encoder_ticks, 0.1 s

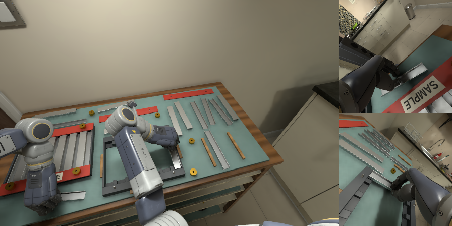R joints -66 51 46 66 -81 -111 91, 461 -27 911, 1 -12 -99, 15 -98 12, 0, tips 15 41 124, 24 53 125, 6 54 125, -10 42 56, -22 42 51. L joints 67 89 -112 96 105 -100 -151, 300 349 895, -1 -1 -100, 100 1 -1, 9, tips 15 -35 124, 24 -59 125, 7 -59 125, -10 -40 66, -21 -39 60. Torso joints 593. Base. Camera 114 -4 1455, 69 -6 -72, -8 -100 0
1295,2628,2567,2804,1130,785,3079,0,15,41,124,24,53,125,6,54,125,-10,42,56,-22,42,51,2805,3058,769,3139,3243,908,329,9,15,-35,124,24,-59,125,7,-59,125,-10,-40,66,-21,-39,60,593,0,0,2048

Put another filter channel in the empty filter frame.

1282,2632,2599,2796,1114,805,3087,0,16,51,120,22,47,123,6,48,123,-10,42,57,-22,42,51,2803,3050,761,3133,3234,915,327,9,15,-35,124,24,-59,125,7,-59,125,-10,-40,66,-21,-39,59,594,0,0,2048
